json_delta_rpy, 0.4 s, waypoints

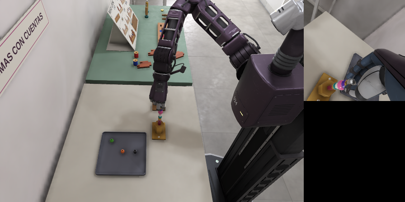R 394 -84 186, -3 -14 -99, 25 96 -14, 9, tips 12 27 104, 19 48 106, 4 50 105, -8 36 47, -18 35 43. Base. Camera 501 466 832, -8 -66 -74, -100 9 3

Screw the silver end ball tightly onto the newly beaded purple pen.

{"arm": {"position": {"x": 0.4, "y": -0.5, "z": 0.2}, "rotation": {"roll": 0.1, "pitch": 0.0, "yaw": 5.7}, "grip": 0.32, "thumb": {"thumb_x": 0.0, "thumb_y": -6.5, "thumb_z": 0.0}, "index": {"index_x": 0.0, "index_y": 10.4, "index_z": -0.1}, "middle": {"middle_x": 0.5, "middle_y": 9.1, "middle_z": 0.0}, "ring": {"ring_x": 0.0, "ring_y": -1.0, "ring_z": 3.6}, "little": {"little_x": 0.5, "little_y": -2.0, "little_z": 3.1}}, "base": {"forward": 0.0, "left": 0.1, "turn_left": 0.0}}
